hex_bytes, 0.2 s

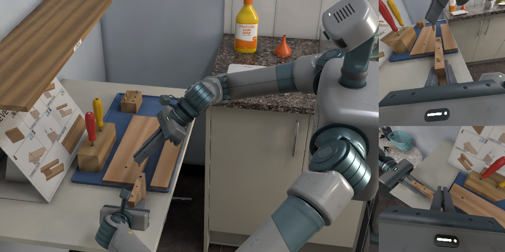R -152 993 1288, -69 70 -18, -25 0 97, 6. L -157 1105 1215, 15 42 89, 99 0 -17, 18. Base. Camera 1136, 0 56 83, 100 0 0

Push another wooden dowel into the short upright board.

7C676A8468097FA803FFF800800800800800800FFC800800800
